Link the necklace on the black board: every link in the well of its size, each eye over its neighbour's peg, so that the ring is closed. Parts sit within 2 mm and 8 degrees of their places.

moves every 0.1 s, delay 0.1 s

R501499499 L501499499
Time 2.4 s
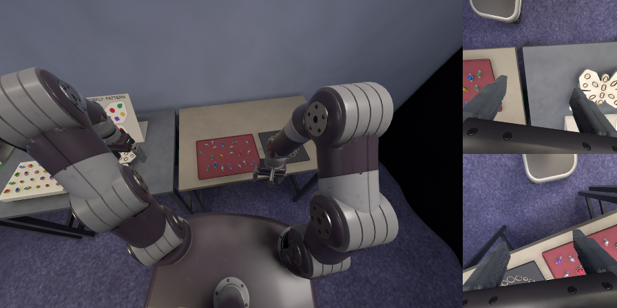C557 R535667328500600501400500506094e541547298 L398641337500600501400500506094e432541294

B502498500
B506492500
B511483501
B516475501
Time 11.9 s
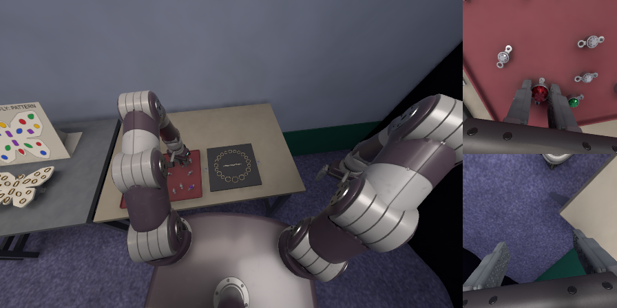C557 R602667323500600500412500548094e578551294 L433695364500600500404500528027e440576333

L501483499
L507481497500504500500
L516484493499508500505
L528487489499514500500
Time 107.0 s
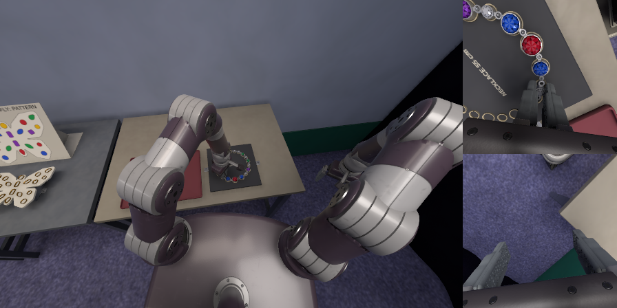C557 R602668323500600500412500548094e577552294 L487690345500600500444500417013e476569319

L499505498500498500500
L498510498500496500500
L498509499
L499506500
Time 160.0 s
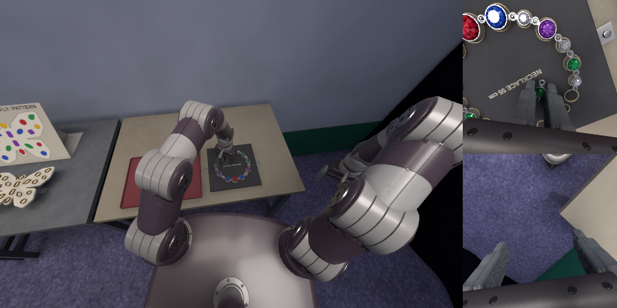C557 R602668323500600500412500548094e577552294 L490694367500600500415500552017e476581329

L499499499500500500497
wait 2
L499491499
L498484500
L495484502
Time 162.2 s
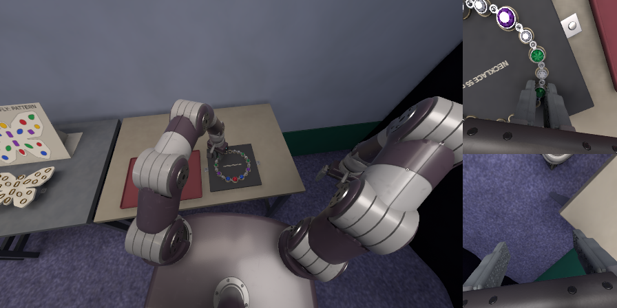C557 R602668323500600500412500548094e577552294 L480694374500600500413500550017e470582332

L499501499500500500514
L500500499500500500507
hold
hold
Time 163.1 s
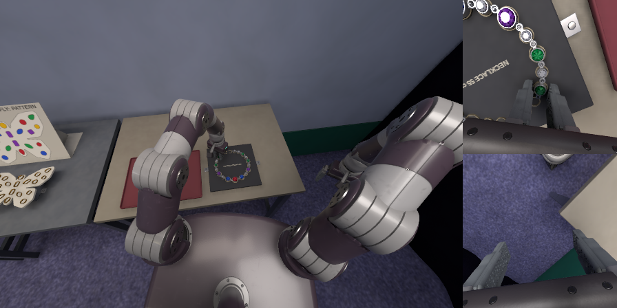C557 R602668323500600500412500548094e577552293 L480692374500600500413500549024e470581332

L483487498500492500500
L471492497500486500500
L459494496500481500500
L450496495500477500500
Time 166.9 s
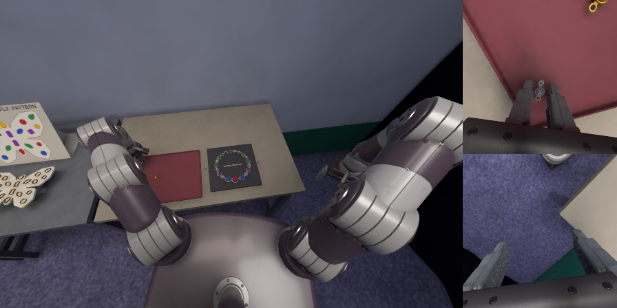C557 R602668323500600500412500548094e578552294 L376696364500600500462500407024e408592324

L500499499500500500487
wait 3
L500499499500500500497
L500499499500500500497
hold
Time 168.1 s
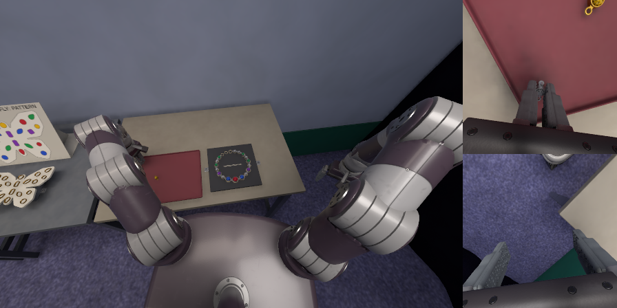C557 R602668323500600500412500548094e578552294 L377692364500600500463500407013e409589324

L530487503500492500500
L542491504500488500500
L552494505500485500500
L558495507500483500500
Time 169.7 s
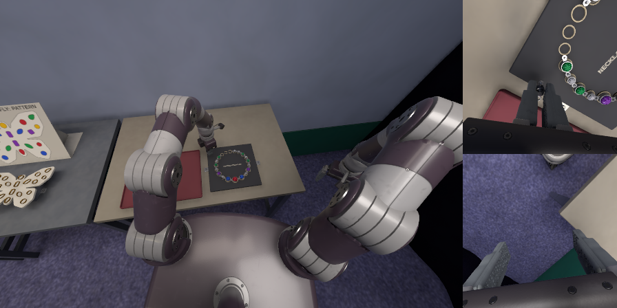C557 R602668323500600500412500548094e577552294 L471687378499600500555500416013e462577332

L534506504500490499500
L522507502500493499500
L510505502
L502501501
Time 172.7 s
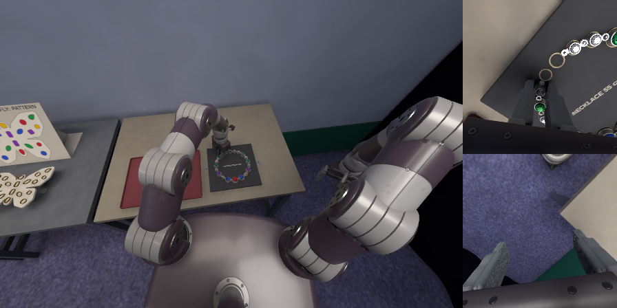C557 R602668323500600500412500548094e577552294 L484694379500600500566500425020e472586334

L498484498
L493484494501498500500
L485487489500495500503
L473491481500491500500
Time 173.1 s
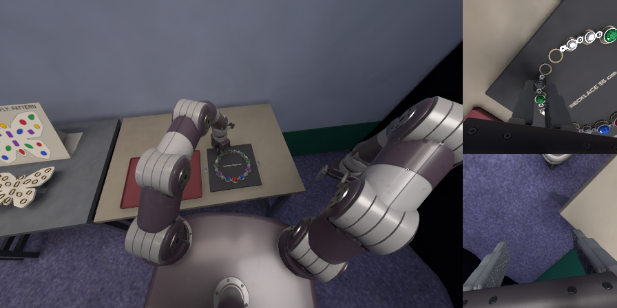C557 R602668323500600500412500548094e577552294 L483689378500600500566500425020e471581332

L463494474500487500500
L454496468500484500500
L448498464499482500500
L446499462499481500500
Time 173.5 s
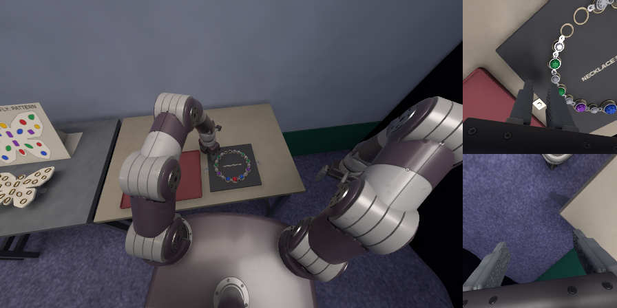C557 R602668323500600500412500548094e577552294 L468686368500600501579500439023e462573327

L446499461499481500500
L446499461499482501500
L447500462499481501500
L447500462499481501500
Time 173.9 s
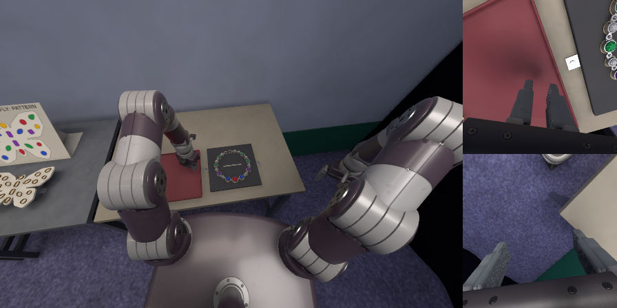C557 R602668323500600500412500548094e577552294 L445686352501600501593499463023e448566321

L447500463500481501500
L446500462500481501500
L447501462499482501500
L452504465499484501500
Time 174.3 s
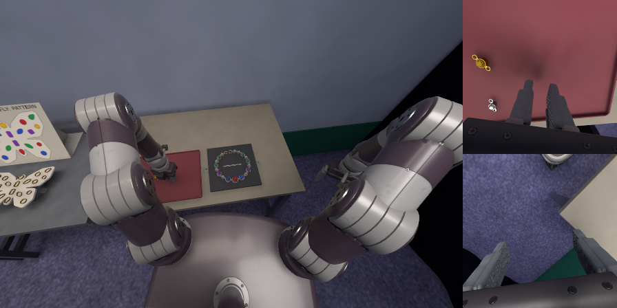C557 R602668323500600500412500548094e578552294 L422686335501600501600499491023e431564313

L459506471499485501500
L469509478499489501500
L480511485499493501500
L490507493
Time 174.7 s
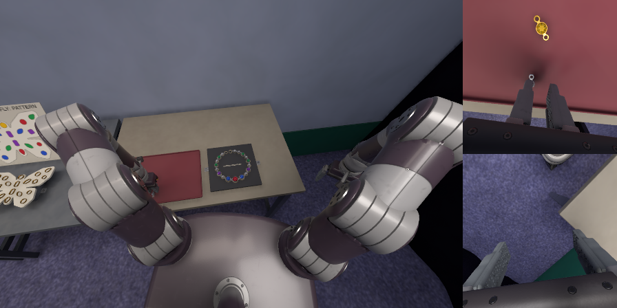C557 R602668323500600500412500548094e578552294 L405689323501600501599499512023e418566306

L497502497
hold
hold
hold
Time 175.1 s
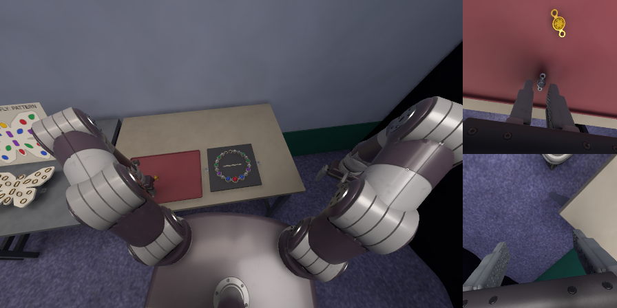C557 R602668323500600500412500548094e578552294 L402691321501600500599499515023e416568306

hold
L500505501
L501510502
L501511501
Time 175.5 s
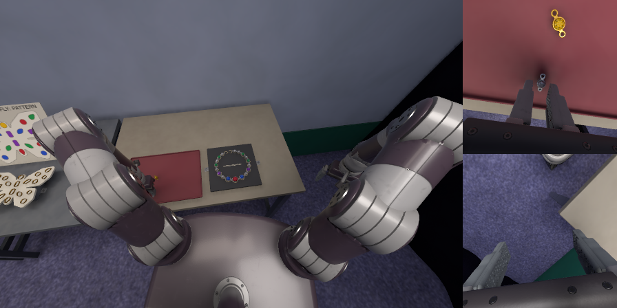C557 R602668323500600500412500548094e578552294 L402692321500600500599500515023e416568307

L500509500
L500505499
L500502499
hold
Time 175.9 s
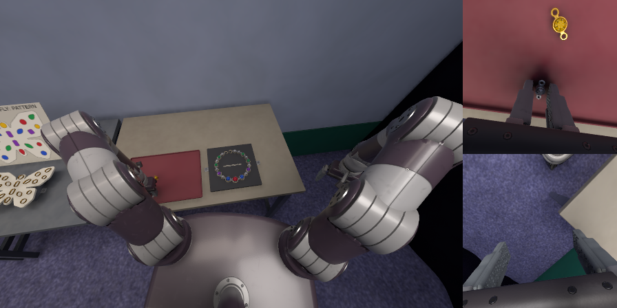C557 R602668323500600500412500548094e578552294 L402696322500600500599500515023e415572308

hold
L500499499500500500488
hold
hold
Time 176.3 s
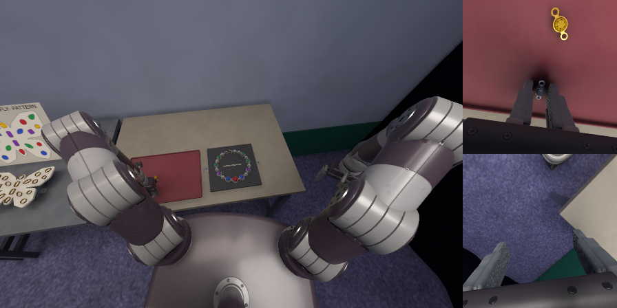C557 R602668323500600500412500548094e578552294 L402697322500600500599500515021e414572308

hold
hold
L500499500500500500497
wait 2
L500500499
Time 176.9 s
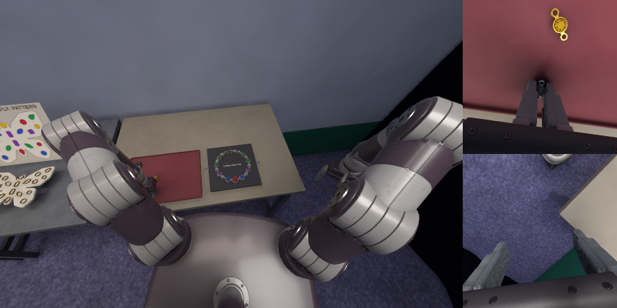C557 R602668323500600500412500548094e578552294 L402696322500600500599500515013e414572309

L500498499
L500491499
L500484499501501500500
L504481501500506500500
L509483505500513500496
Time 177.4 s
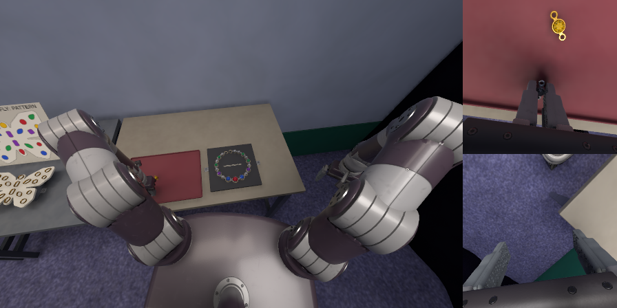C557 R602668323500600500412500548094e578552294 L402693322500600500599500515013e416569307

L516487510500523500500
L523491515500533500500
L528494519500540499500
L531497520500545499500
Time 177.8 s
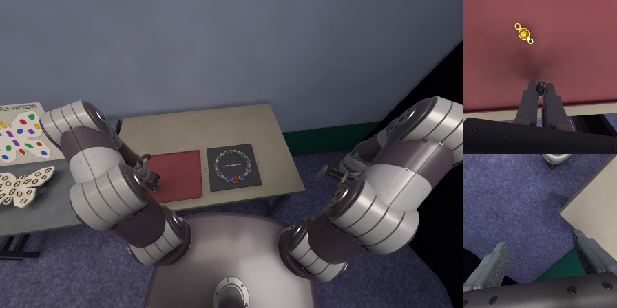C557 R602668323500600500412500548094e578552294 L409687326499600500598501481013e423564308

L532499521501548499500
L533499521501548499500
L533500521500548499500
L533500521500548498500
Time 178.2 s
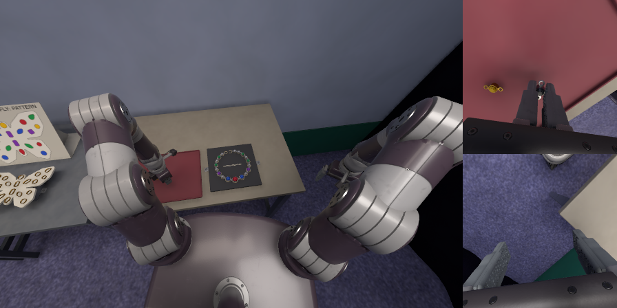C557 R602668323500600500412500548094e578552294 L422686336499600500562501422013e433564314

L533500522500548498500
L533500522500548499500
L533500522501548499500
L533499522500549499500
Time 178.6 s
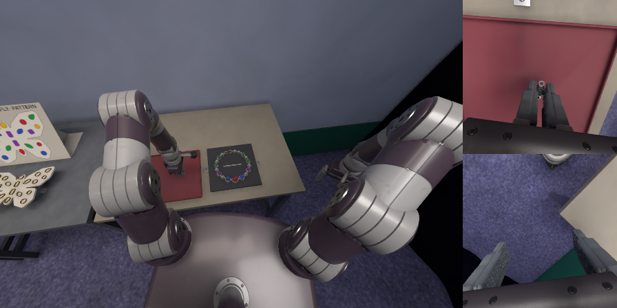C557 R602668323500600500412500548094e577552294 L437687346499600499495499400013e443565319

L533499522500548499500
L533500522500548498500
L532500522500548498500
L532500522500548499500
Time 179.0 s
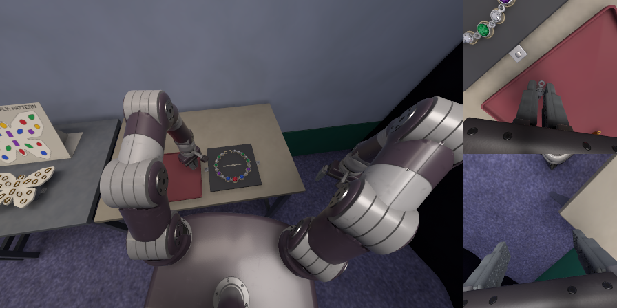C557 R602668323500600500412500548094e577552294 L451686356499600500429499430013e452568323

L533500522501548499500
L533500522501548499500
L532500522500548499500
L532500523500548499500
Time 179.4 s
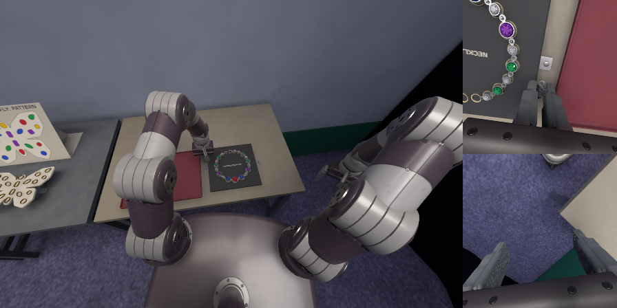C557 R602668323500600500412500548094e577552294 L466686366499600500400499494013e461572327

L532500522500548499500
L532501521500547499500
L529502520501543499500
L525503517501537499500
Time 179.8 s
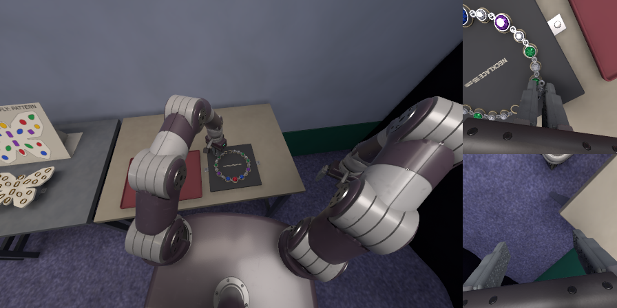C557 R602668323500600500412500548094e577552294 L480687376499600499422500563013e469578331

L518506512500527499500
L511507507500517499500
L504504503501508499500
hold
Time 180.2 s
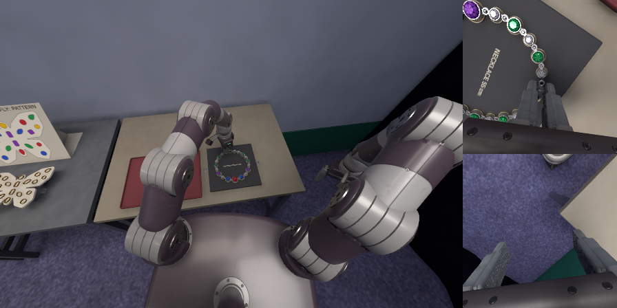C557 R602668323500600500412500548094e577552293 L488689382500600499455501589013e474585333

hold
L499499499500500500500
L499500499
L500504500500502500500
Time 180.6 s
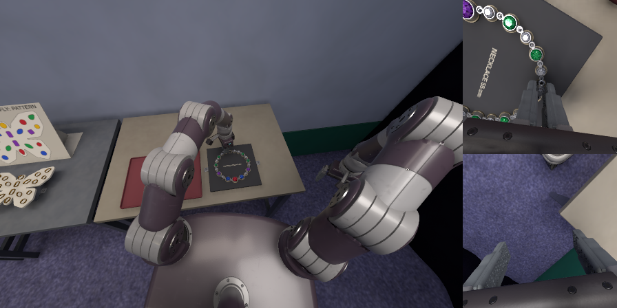C557 R602668323500600500412500548094e577552294 L489690382500600500457500591013e474585334

L500508500500503500500
L500509500
L500506500
L499504499
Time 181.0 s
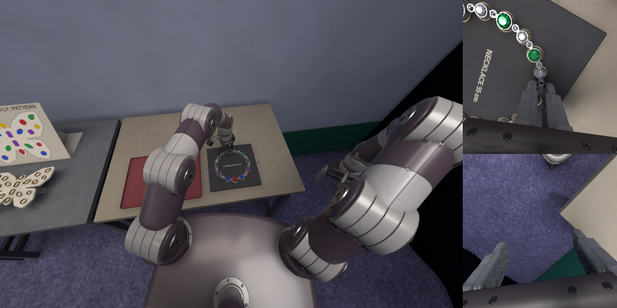C557 R602668323500600500412500548094e577552294 L489693382500600500460500592013e475587334

L499503498
hold
L499499499500500500514
L499499499500500500507
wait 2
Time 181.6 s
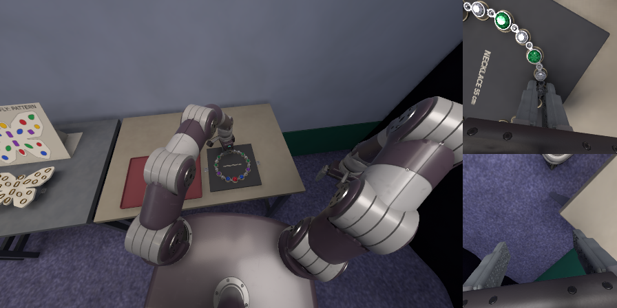C557 R602668323500600500412500548094e577552294 L489694382500600500460500592013e475588335

hold
hold
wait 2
L499491499
L498484499
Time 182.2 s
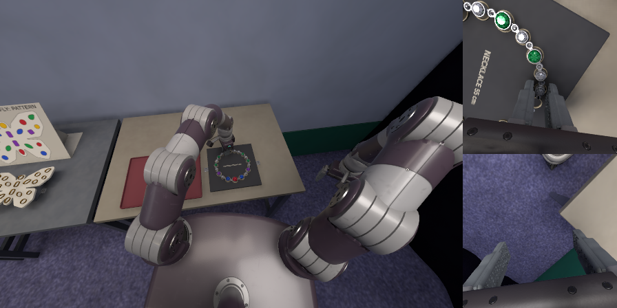C557 R602668323500600500412500548094e577552294 L489694382500600500460500592020e475588335

L492484496500496500500
L484487492500490500505
L471491487500483500500
L460494483500476500500
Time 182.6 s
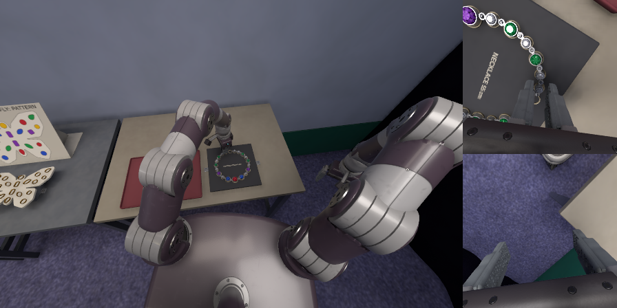C557 R602668323500600500412500548094e577552294 L486688381500600500453500588022e472582333

L451496479500469500500
L444497476500465500500
L442498474499464500500
L442499474499464501500
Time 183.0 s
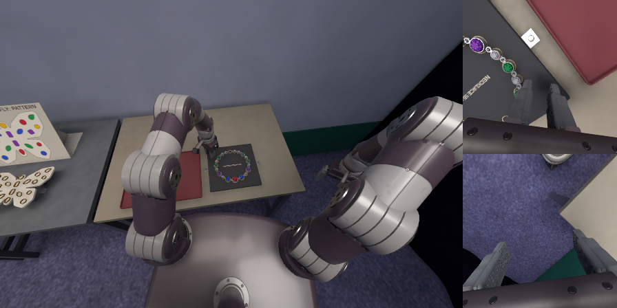C557 R602668323500600500412500548094e577552294 L466686372501600501420500560025e461574329

L441500475499464501500
L442500475499464501500
L442499474500464501500
L443499475500464501500
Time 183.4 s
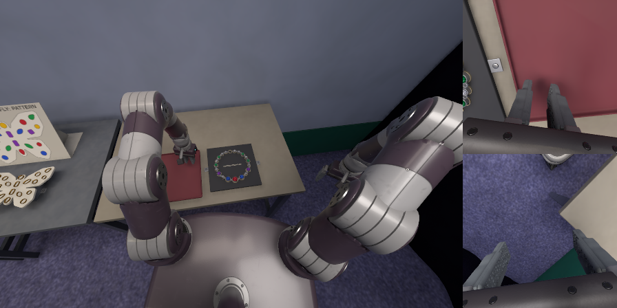C557 R602668323500600500412500548094e577552294 L441687361501600500400501510025e445570325

L443500474499464501500
L443501476499464501500
L448504478499468501500
L454506480499472501500
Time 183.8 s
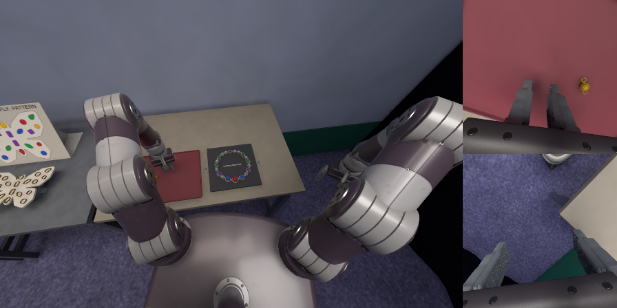C557 R602668323500600500412500548094e578552294 L416687350501600500410501457025e430569319

L466509485500479501500
L478510491500486501500
L490507495
L497502498500498501500
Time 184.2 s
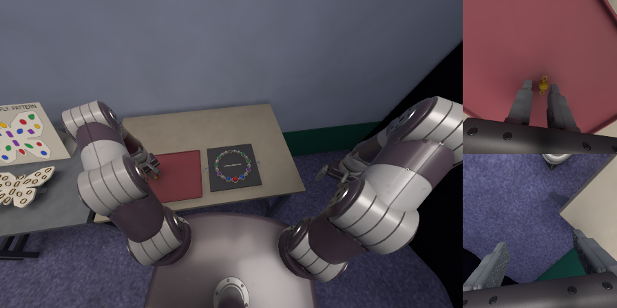C557 R602668323500600500412500548094e578552294 L401691344501600500429501430025e419572317

hold
hold
hold
hold
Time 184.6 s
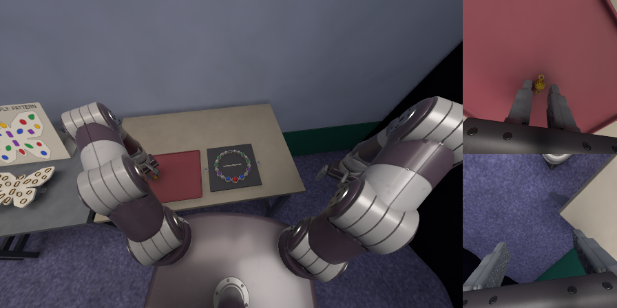C557 R602668323500600500412500548094e578552294 L400691343500600500430500429025e419573317

hold
hold
L500504500
L500509500
L500510500
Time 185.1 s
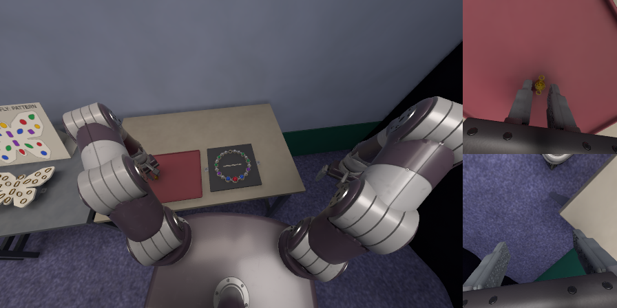C557 R602668323500600500412500548094e578552294 L400693344500600500430500429025e419573317

L500509499
L500505499
L501502499
hold
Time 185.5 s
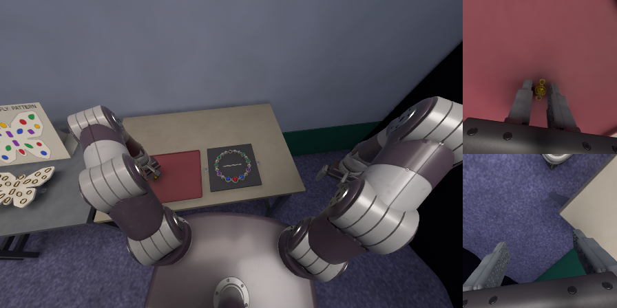C557 R602668323500600500412500548094e578552294 L400696344500600500430500429025e418577318

L500500499
L500499499500501500488
L500499499
hold
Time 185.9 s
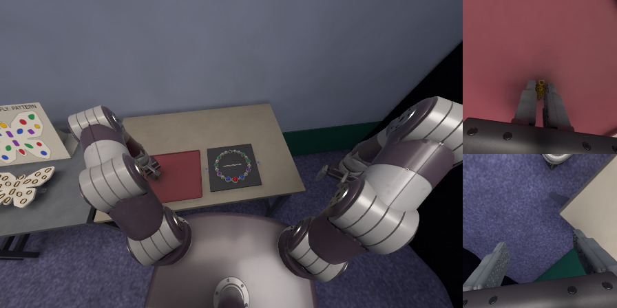C557 R602668323500600500412500548094e578552294 L400696344500600500429500429015e418577318

hold
L500499499500499500497
hold
hold
L500491499
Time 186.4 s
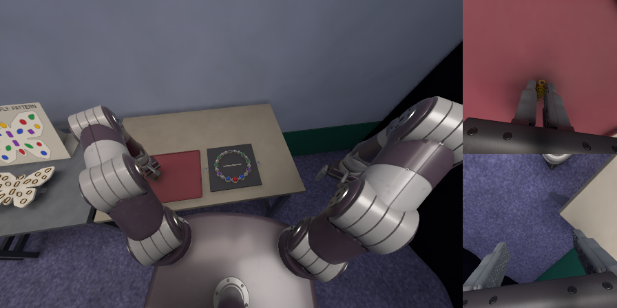C557 R602668323500600500412500548094e578552294 L400696344500600500430500429015e418577318

L501483500500501500500
L507481502500505500500
L515483505500510500496
L525487510500517500500
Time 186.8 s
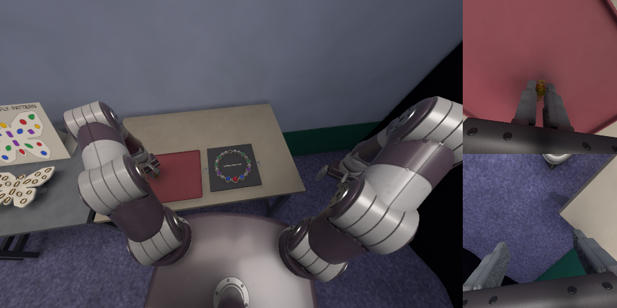C557 R602668323500600500412500548094e578552294 L403690345500600500426500433015e420572317

L536491514500524500500
L545494518500530500505
L551496521500534499500
L553498521500535498500
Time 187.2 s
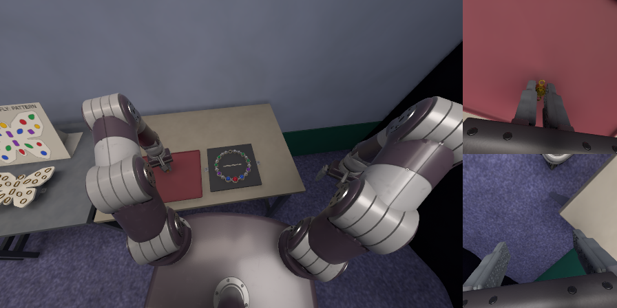C557 R602668323500600500412500548094e578552294 L419687352499600500406499466015e431569320

L554499521501536498500
L554500522501536499500
L553500521500536499500
L553500521500536499500
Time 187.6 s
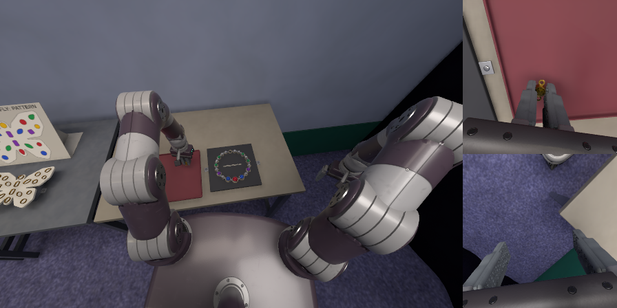C557 R602668323500600500412500548094e577552294 L443687362499600500402499519015e445570325

L554500522500536499500
L554500522500536499500
L553499522501535498500
L553500523501536498500
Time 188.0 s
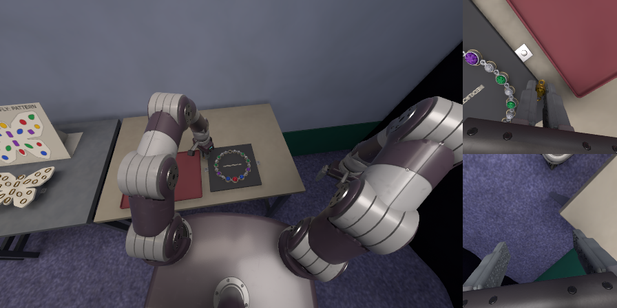C557 R602668323500600500412500548094e577552294 L466686372499600499426500567015e460574329

L552501522500536499500
L548502520500532499500
L541504517501528499500
L530506512501520499500
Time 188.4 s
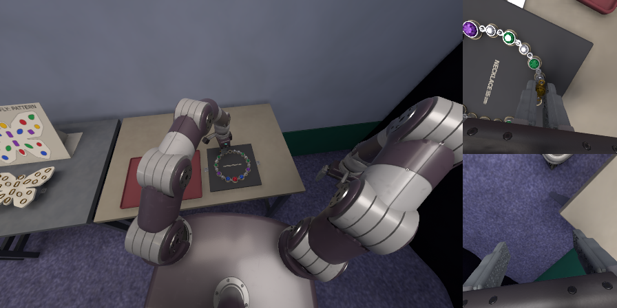C557 R602668323500600500412500548094e577552294 L488687381499600499468500595015e472581332

L519507508501513499500
L508505504500507499500
L502502500
hold
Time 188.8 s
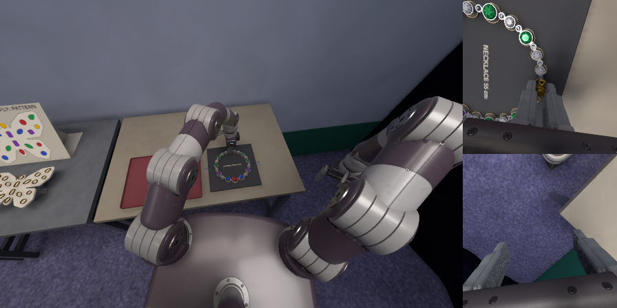C557 R602668323500600500412500548094e577552293 L495690384499600499485500599015e478588334

hold
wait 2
L498499499
hold
L498499499
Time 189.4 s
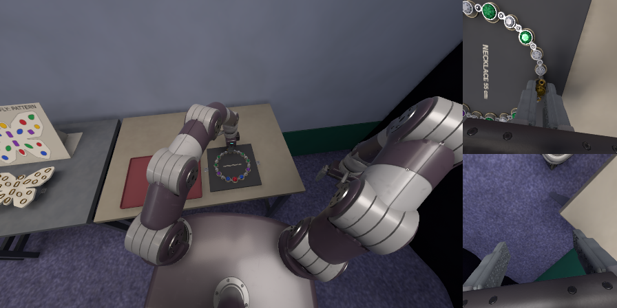C557 R602668323500600500412500548094e577552294 L495690384500600500485500599015e478588334

hold
hold
hold
L500504500501498500500
L500508500501496500500
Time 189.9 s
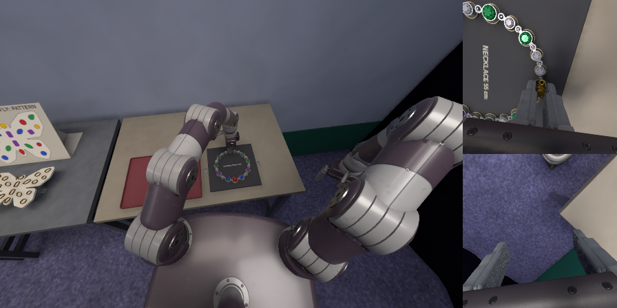C557 R602668323500600500412500548094e577552294 L495690384500600500484500599015e478588334

L499508499500497500500
L499506499
L499504499
L499502499
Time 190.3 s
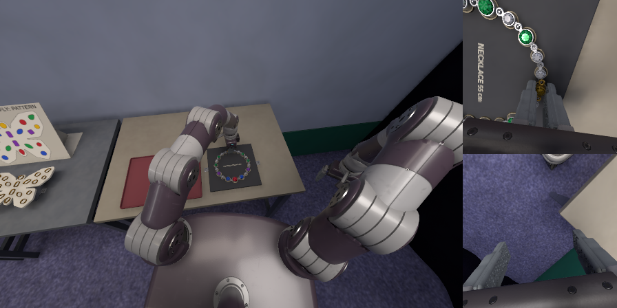C557 R602668323500600500412500548094e577552293 L495694384499600500481500598015e478590335

L499501499
L499500499500500499514
L499500500500500499507
hold
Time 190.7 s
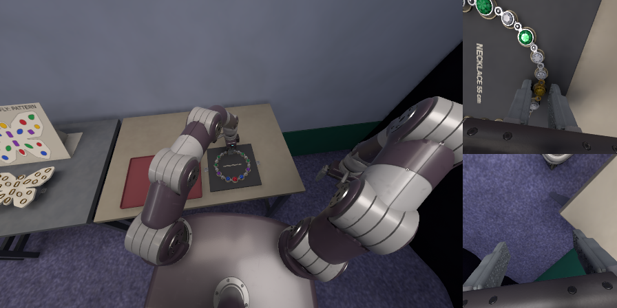C557 R602668323500600500412500548094e577552294 L495694384500600500481500598027e478591335

hold
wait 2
L499490499
L498481498
L493477495500498500500
